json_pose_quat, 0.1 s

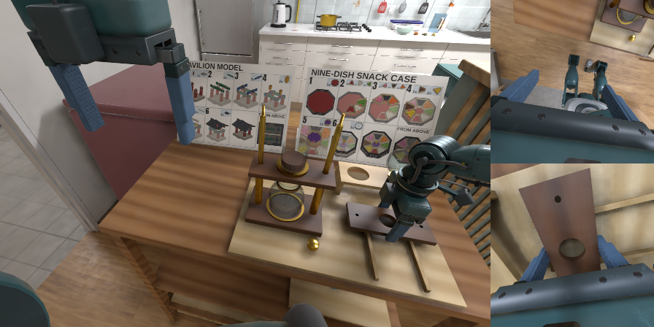R 508 -245 35, 0 0 -100, -100 0 0, 79. L 297 190 366, 0 0 -100, 0 -100 0, 110. Base. Camera 112 20 492, 75 18 -64, 23 -97 0
{"right": {"position": [0.508, -0.245, 0.035], "rotation": [0.002, -0.706, 0.709, 0.000], "gripper": 0.079}, "left": {"position": [0.297, 0.190, 0.366], "rotation": [0.000, 1.000, 0.000, 0.000], "gripper": 0.110}, "base": [0.000, 0.000, 0.000]}

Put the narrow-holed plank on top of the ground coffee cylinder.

{"right": {"position": [0.505, -0.244, 0.064], "rotation": [0.002, -0.705, 0.709, 0.000], "gripper": 0.070}}
